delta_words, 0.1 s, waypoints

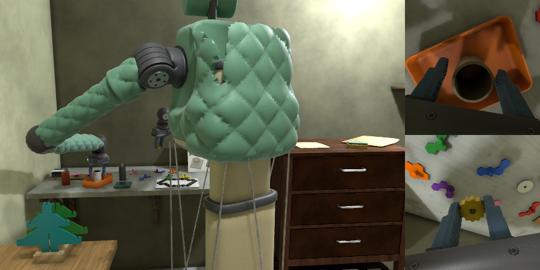R -270 350 1904, -22 95 21, -64 3 -77, 30. L -609 494 1779, -17 95 25, 82 0 57, 62. Base. Camera 553, 0 15 99, 100 0 0

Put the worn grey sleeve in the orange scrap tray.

R right 1 up 1 tipnear 1 tipright 1 close 8 L left 1 up 5 tipaway 0 B500500500
